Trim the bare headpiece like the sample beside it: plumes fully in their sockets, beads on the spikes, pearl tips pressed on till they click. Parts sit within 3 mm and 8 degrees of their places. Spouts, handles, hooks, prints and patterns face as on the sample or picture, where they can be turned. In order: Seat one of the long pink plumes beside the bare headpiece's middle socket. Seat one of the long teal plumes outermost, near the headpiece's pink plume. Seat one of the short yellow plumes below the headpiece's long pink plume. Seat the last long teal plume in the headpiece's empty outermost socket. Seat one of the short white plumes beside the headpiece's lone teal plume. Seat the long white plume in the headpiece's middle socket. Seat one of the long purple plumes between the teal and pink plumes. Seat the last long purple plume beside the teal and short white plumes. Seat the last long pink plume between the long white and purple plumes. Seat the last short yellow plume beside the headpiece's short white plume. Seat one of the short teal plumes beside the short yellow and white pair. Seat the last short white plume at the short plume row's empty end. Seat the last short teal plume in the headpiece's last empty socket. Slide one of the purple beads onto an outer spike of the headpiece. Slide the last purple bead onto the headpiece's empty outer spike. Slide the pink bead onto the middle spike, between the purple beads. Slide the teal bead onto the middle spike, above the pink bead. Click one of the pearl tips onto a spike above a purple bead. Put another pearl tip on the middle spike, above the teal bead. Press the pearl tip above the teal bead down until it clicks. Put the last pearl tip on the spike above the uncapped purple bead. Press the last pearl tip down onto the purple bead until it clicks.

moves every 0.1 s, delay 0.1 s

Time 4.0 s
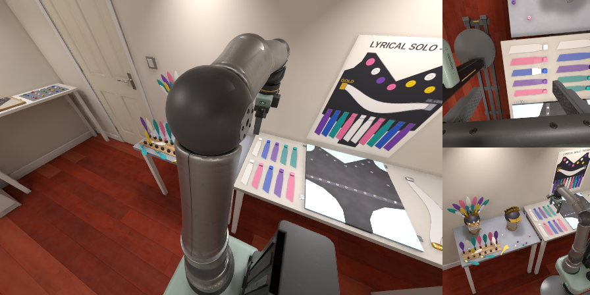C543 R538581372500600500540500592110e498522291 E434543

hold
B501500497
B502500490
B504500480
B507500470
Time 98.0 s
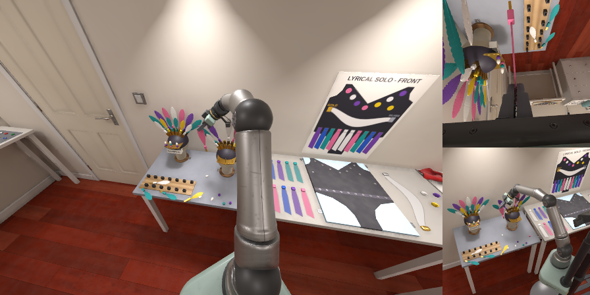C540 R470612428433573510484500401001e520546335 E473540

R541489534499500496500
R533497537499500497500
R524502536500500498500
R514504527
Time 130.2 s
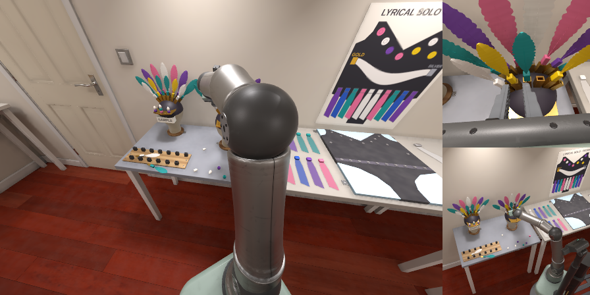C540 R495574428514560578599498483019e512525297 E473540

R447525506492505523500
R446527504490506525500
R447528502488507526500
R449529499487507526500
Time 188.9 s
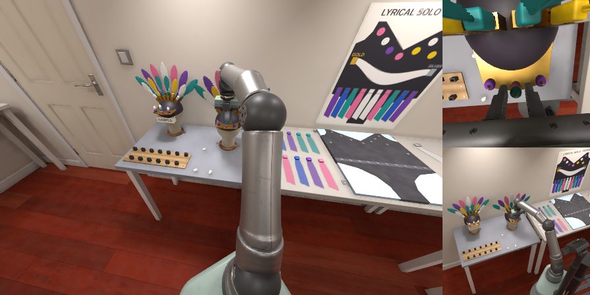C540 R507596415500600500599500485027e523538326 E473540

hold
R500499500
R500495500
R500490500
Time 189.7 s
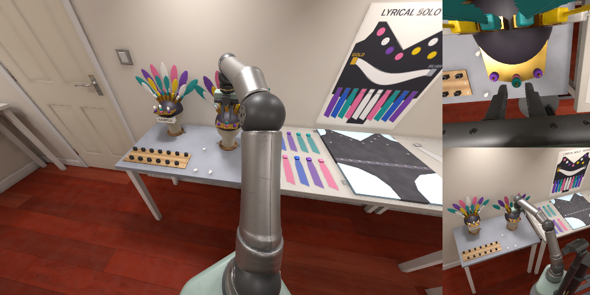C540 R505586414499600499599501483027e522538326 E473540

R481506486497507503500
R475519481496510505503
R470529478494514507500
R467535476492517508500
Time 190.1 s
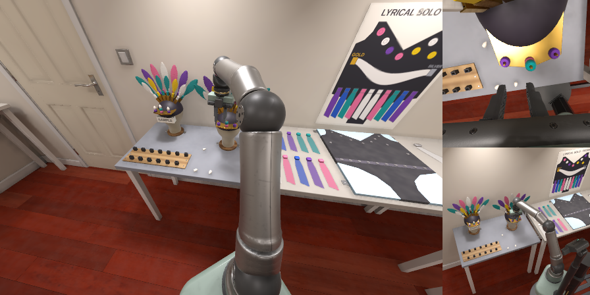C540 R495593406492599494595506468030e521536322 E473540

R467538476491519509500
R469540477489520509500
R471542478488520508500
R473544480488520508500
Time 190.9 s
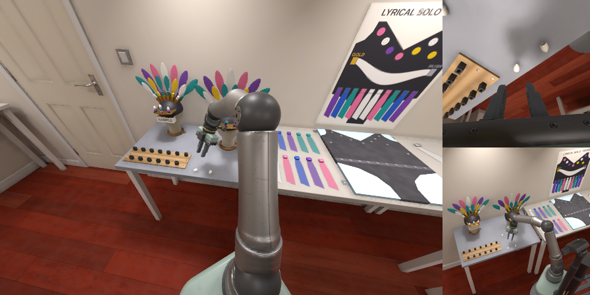C540 R472631389462589474561503421030e520539327 E473540

R495527497495506502500
R498515499
R500506499499501500500
R500502500
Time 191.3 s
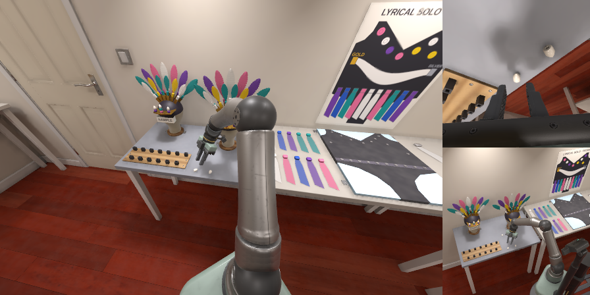C540 R471639388459587472557500418030e520542330 E473540

hold
hold
R498503499
R496507497500499501500
R494513495
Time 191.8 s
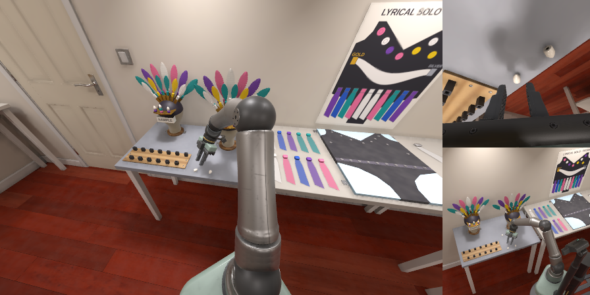C540 R470640387459587472556500417030e520542331 E473540

R493517494
R492517495
R492514495
R494511496
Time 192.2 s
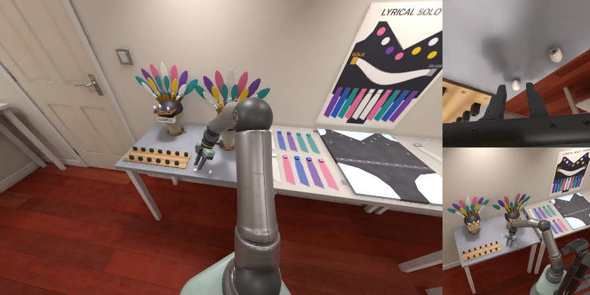C540 R467647385459586471557500418030e519544333 E473540

R496508498
R498504499
hold
hold
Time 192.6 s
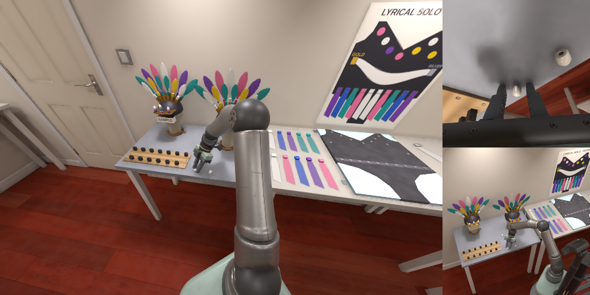C540 R465650384459586471557500418030e518545334 E473540

R501500500500500500470
hold
hold
hold
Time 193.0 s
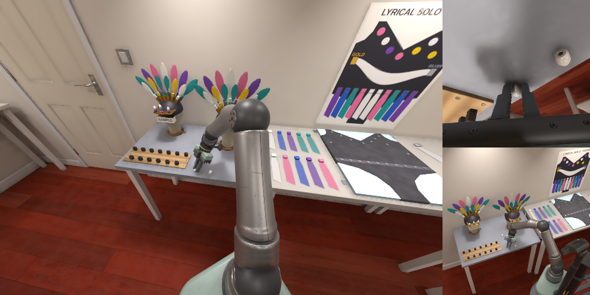C540 R466650384459586471557500418014e518545334 E473540

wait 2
R500495500
R500488500501500500500
R501476501504499497500
R502465503507499494500
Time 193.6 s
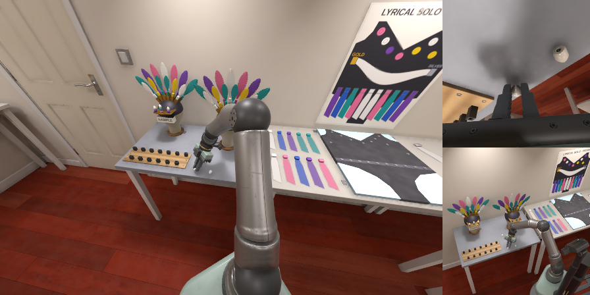C540 R466646384459587473557501418014e518542330 E473540

R504457507514498489500
R508455512520497484500
R510457516523497481500
R512462519523497479500
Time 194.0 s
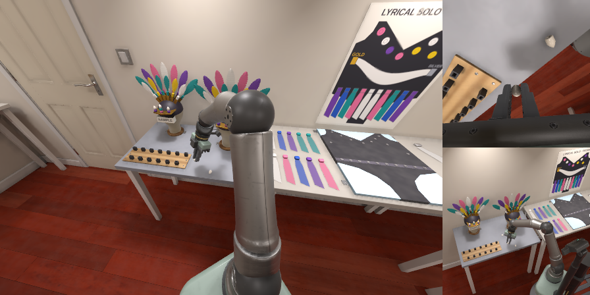C540 R468628388477597494561509421014e513532314 E473540

R514465521522496478500
R516467522521496478500
R517468524521497478500
R518468524521497477500
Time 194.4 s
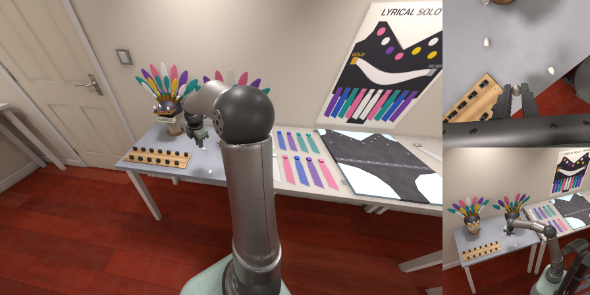C540 R474614396505597522568513428014e509529306 E473540

R521469524520497476500
R524468524519497476500
R528468523518498476500
R531470520517499478500
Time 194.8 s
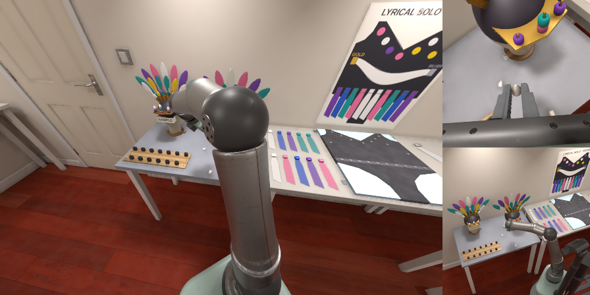C540 R483600407534579551575509435014e506528301 E473540

R529479518514499482500
R524488516510499486500
R514496514506500491500e499503509
R506500511503500495500
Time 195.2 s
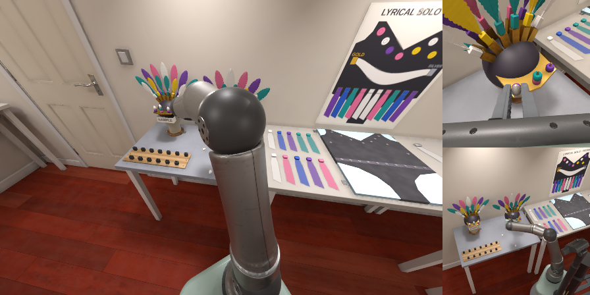C540 R496590416552553567578501438014e504528302 E473540

R503502507502500497500
R501501502501500499500
hold
hold
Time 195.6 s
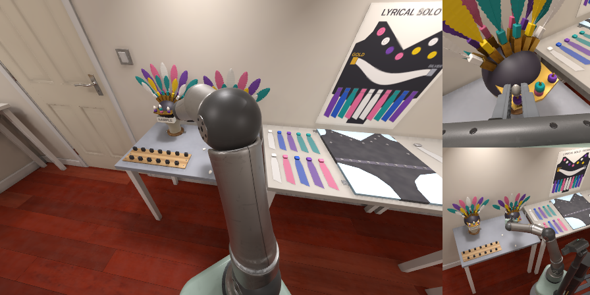C540 R497590418554550568578500437014e504529303 E473540

R499503500
R499506499499500500500
R500508499
R500508500
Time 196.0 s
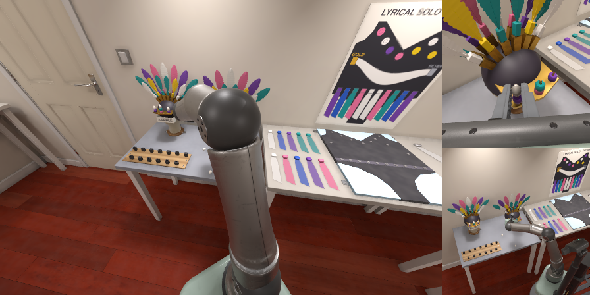C540 R497591418554550567578500437014e504529303 E473540

R500507500
R500506500
R500503500500501501500
hold
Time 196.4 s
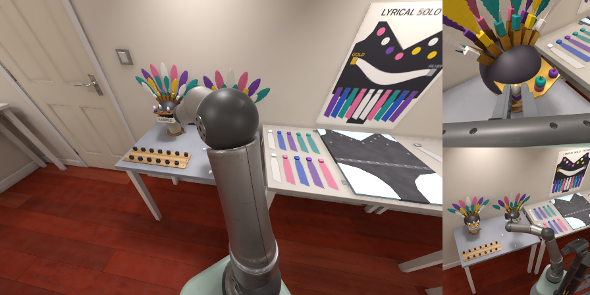C540 R497594418554550568578500437014e503529304 E473540

hold
R500506500
R500509500
R501513501
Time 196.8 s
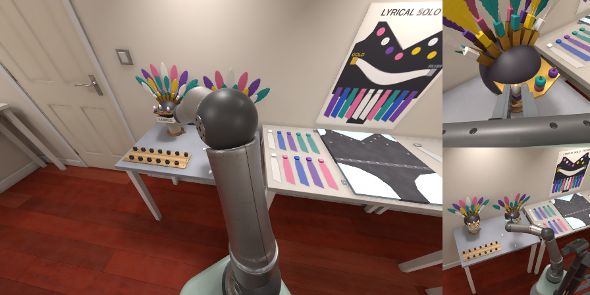C540 R497594418555550568578501437014e503529305 E473540

R501517501
R502518502
R503518503
R504511504
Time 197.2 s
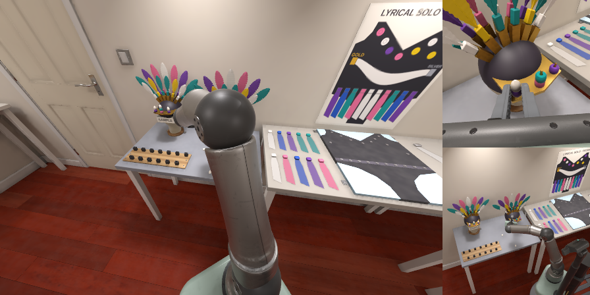C540 R496598418555550567578500437015e502530306 E473540

hold
hold
R503505503
R503502503
R502499502
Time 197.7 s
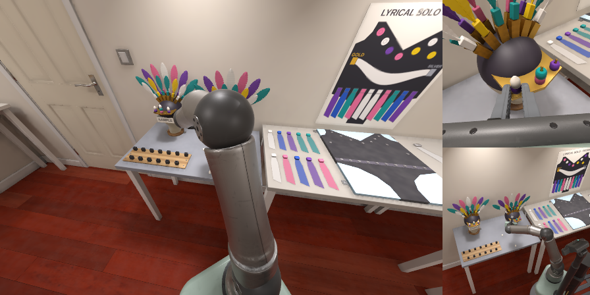C540 R496598418555550567577500437015e502530306 E473540

R502497502
R502496502
hold
hold
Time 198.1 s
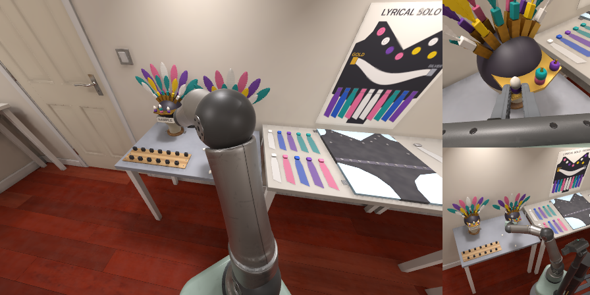C540 R496598417554551566577500437015e502530305 E473540

R502497502501500499510
R502497502501500499508
hold
hold
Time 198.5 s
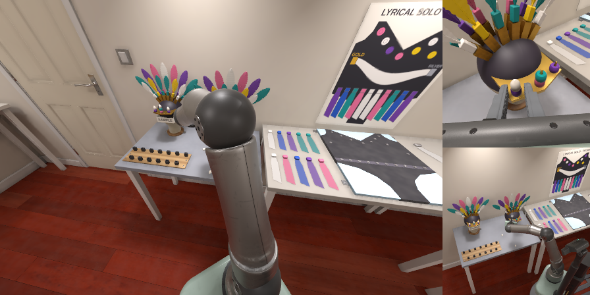C540 R497597418555551567577500437023e502530305 E473540

R499498499
R498494497
R494487494
R491479492499500501500
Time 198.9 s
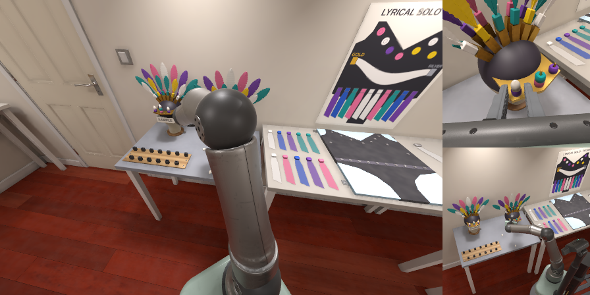C540 R496595417555551567577500437023e502529305 E473540

R488479494498500503500
R486489500497501505500
R484504508494502507500
R481520515491502512500
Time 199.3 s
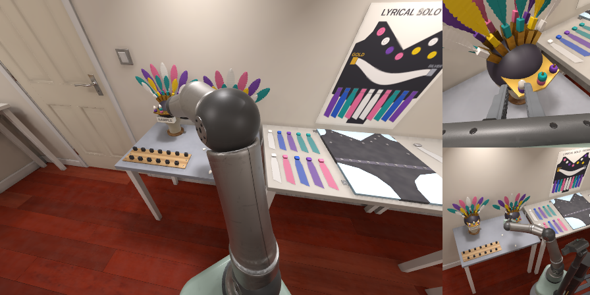C540 R490589416552556564577502436023e503529303 E473540

R480533519487503516506
R481541518483505520500
R482546515481506522500
R484546512481507522500
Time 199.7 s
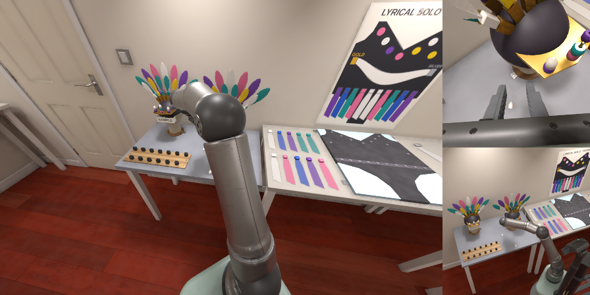C540 R482604423538580546571506430029e500535316 E473540

R485547510481507521500
R487549508480507521500
R489549505481507519500e514534542
R492546503484506515500e513533535
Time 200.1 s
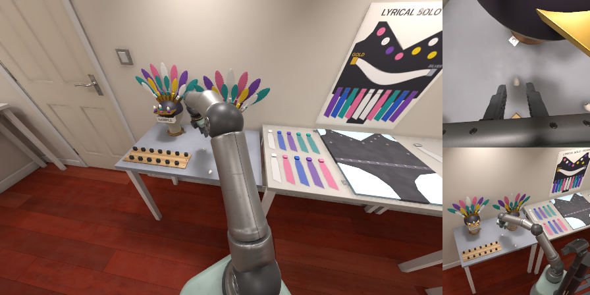C540 R475625427513598516561505421029e502548334 E473540

R494536501489504510500e509526525
R497523500493502506500e505515514
R499511500497501503500e502507506
hold
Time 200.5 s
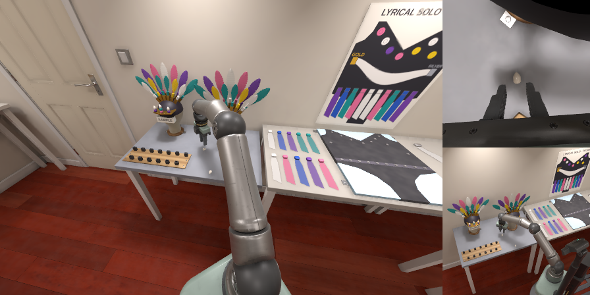C540 R473639428500600500556500417029e506559346 E473540

hold
hold
R500504500
R500509500
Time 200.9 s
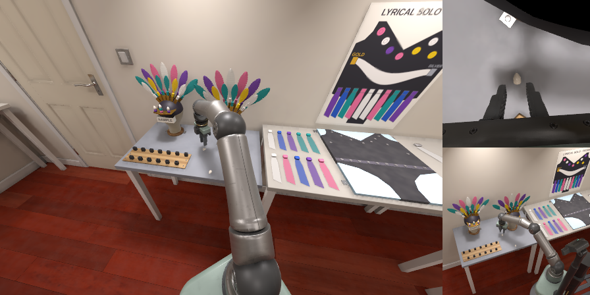C540 R473639428500600500556500417029e506560346 E473540

R501515500500499500500
R501519499
R501520499
R500517500
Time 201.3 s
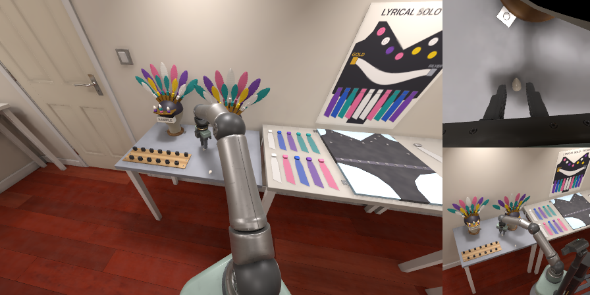C540 R473647427500600500557500418029e506561348 E473540

R500513500
R500509500
R500505500
hold
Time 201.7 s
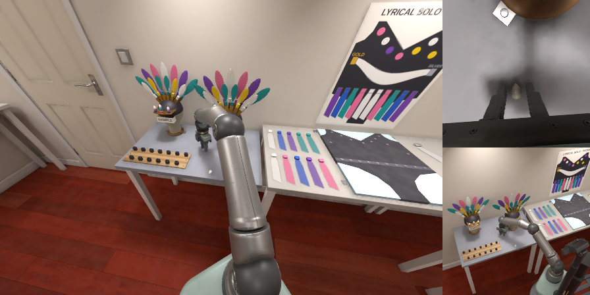C540 R473651428500600500557500418029e506563348 E473540

hold
R500499500500500500470
hold
hold
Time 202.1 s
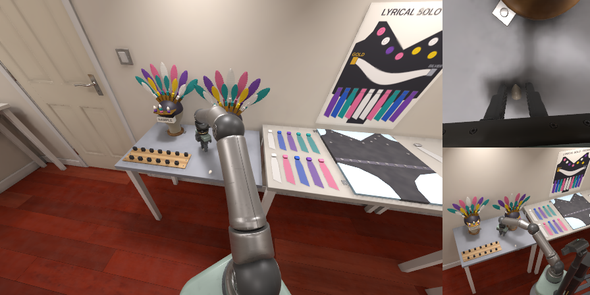C540 R473651428500600500557500418014e506563348 E473540

hold
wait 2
R500495500
R500487500500500499500
R501473500502500496500
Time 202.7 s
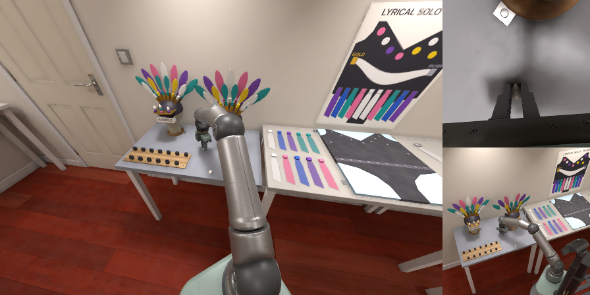C540 R473649428500600500557500418014e506562348 E473540

R503461499504501491500
R506451494507503482500
R510448490509505475500
R512449486512505472500e475479471
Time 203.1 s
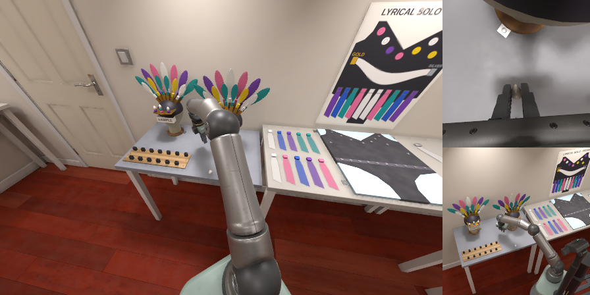C540 R476629425524597510553495415014e498554339 E473540

R515453483513504471500
R517456480513504470500
R518459479514504470500
R520462477514504471500
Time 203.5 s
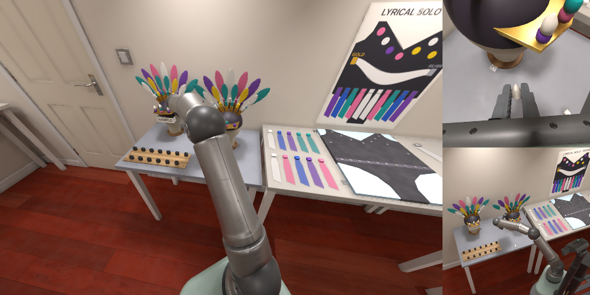C540 R483609417563574525545492411014e489545325 E473540

R522463476515504471500
R526464477515503471500
R529465479514502472500
R531470488513502476500
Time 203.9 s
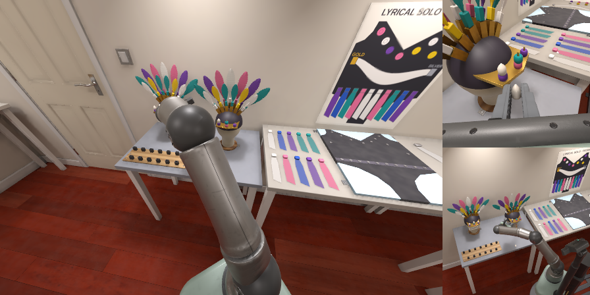C540 R495593407587535534538495408014e485540314 E473540

R530477498511501480500
R527485511509501483500
R521492519507500486500
R513498520505500491500
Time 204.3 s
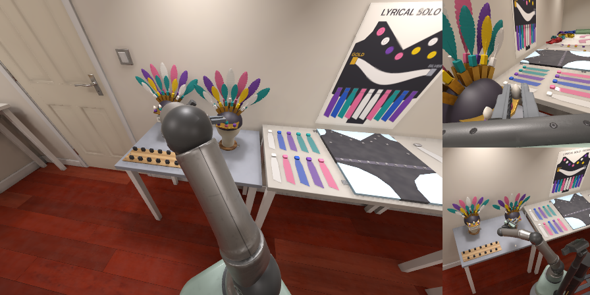C540 R505586410593508536536499407014e484540314 E473540

R507500514503500495500e498508513
R503501507
R501501502
hold
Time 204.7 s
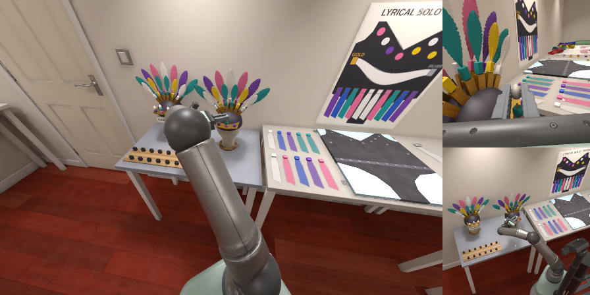C540 R508586415593500536536500407014e482544319 E473540

R500501500500500500500
hold
R499503500
R498506500
R499508500
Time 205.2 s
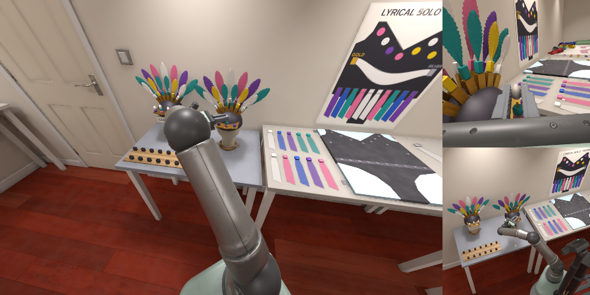C540 R508586415593500536536500407014e482544319 E473540

R500508500
R500507500
R499507500500500500500
hold
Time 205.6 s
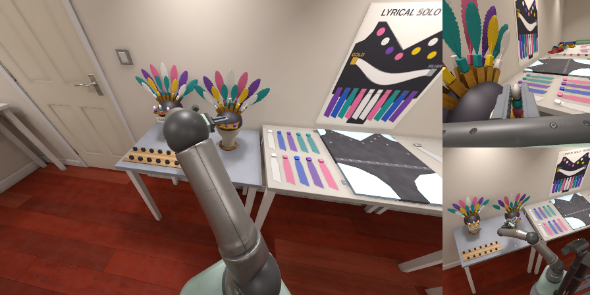C540 R508590415593500536536500407014e481545320 E473540

R499504500
hold
hold
R499506500
R499508500
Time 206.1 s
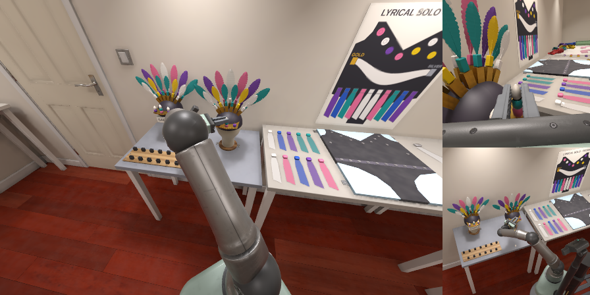C540 R508590415593499536536501407014e481546320 E473540

R499510500
R499512500
hold
hold
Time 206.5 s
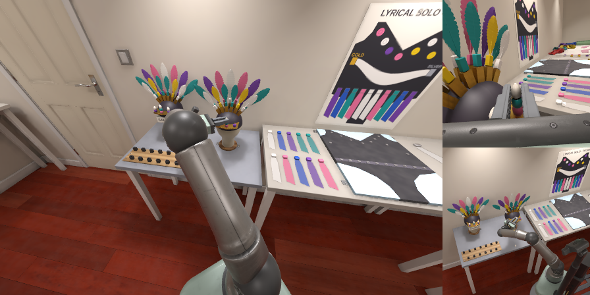C540 R508590415593498536536502407014e481546321 E473540

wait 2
R499507500
R499504500
R499501500
R499498500
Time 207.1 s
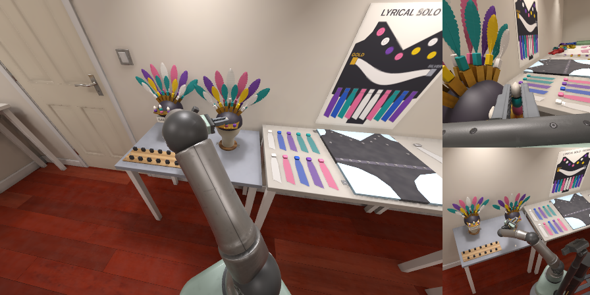C540 R508590415593499536536501407014e481546320 E473540

hold
hold
hold
hold
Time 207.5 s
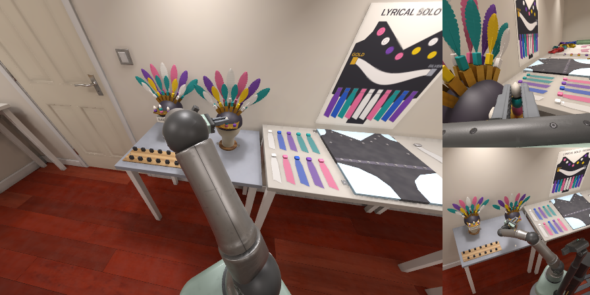C540 R508590415593500536536500407014e481545320 E473540

hold
R500501500500500500510
R500502500
hold
